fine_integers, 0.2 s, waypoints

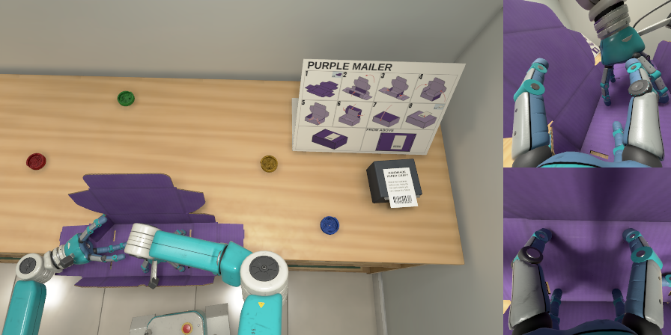R 419 -108 833, 1 0 -100, 78 62 1, 126, tips 0 -70 123, 70 0 123, 0 70 123, -70 0 123. L 475 6 898, 30 -95 -1, -91 -29 31, 126, tips 0 74 123, 74 0 122, 0 -71 123, -72 0 124. Base. Camera 275 -328 1845, 33 -5 -94, -14 -99 1
41944,-10786,83303,13577,28237,42,12607,0,-6966,12272,6982,0,12278,0,6981,12300,-7009,0,12312,47524,611,89838,15275,-7849,11910,12610,0,7380,12259,7406,0,12234,0,-7135,12292,-7162,0,12363,0,0,0

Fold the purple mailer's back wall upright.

41705,-10742,82428,13469,28415,-13,12273,0,-6867,12363,6951,0,12391,0,6911,12288,-6509,0,12412,47220,128,89922,15138,-8032,11789,11608,0,7355,12220,7437,0,12207,0,-4910,12847,-8062,0,11963,-19,0,-1
